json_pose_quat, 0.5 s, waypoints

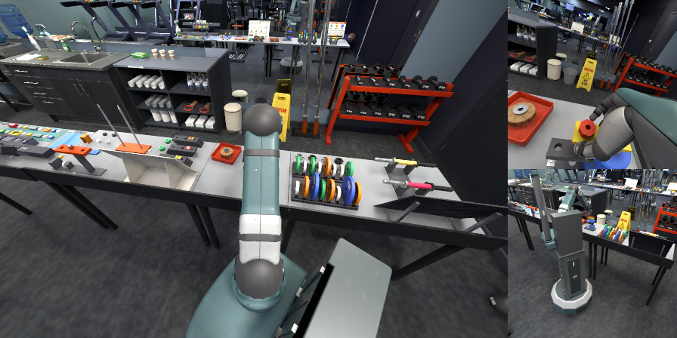R 487 -526 980, 39 6 -92, 15 -99 0, 28, tips 15 17 124, 15 76 126, 6 44 74. Base. Head -52 46. Camera -10 109 1641, 43 -55 -72, -79 -62 0
{"arm": {"position": [0.487, -0.526, 0.980], "rotation": [0.015, -0.976, -0.072, -0.203], "gripper": 0.028, "thumb": [0.015, 0.017, 0.124], "index": [0.015, 0.076, 0.126], "middle": [0.006, 0.044, 0.074]}, "base": [0.000, 0.000, 0.000], "head": [-0.907, 0.804]}

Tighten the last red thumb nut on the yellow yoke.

{"arm": {"position": [0.489, -0.527, 0.980], "rotation": [0.018, -0.976, -0.198, -0.093], "index": [0.015, 0.077, 0.125]}}
